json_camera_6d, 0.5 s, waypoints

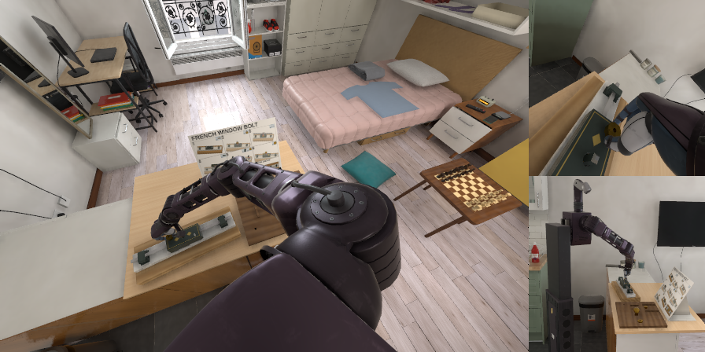R -370 237 685, 1 57 82, -94 30 -19, 9, tips 12 24 104, 12 55 105, 5 36 60, -8 34 53, -18 33 48. Base. Head -48 55. Camera 810, 0 -57 -82
{"arm": {"position": [-0.370, 0.237, 0.685], "rotation": [0.353, 0.770, -0.532, -0.936, 0.297, -0.192], "gripper": 0.009, "thumb": [0.012, 0.024, 0.104], "index": [0.012, 0.055, 0.105], "middle": [0.005, 0.036, 0.060], "ring": [-0.008, 0.034, 0.053], "little": [-0.018, 0.033, 0.048]}, "base": [0.000, 0.000, 0.000], "head": [-0.837, 0.959]}

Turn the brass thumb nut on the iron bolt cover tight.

{"arm": {"position": [-0.370, 0.237, 0.685], "rotation": [-0.332, 0.771, -0.544, -0.943, -0.269, 0.194], "gripper": 0.000, "thumb": [0.014, 0.045, 0.097], "index": [0.016, 0.034, 0.097], "middle": [0.005, 0.036, 0.056], "ring": [-0.008, 0.034, 0.050], "little": [-0.018, 0.033, 0.045]}, "base": [0.000, 0.000, 0.000], "head": [-0.836, 0.959]}
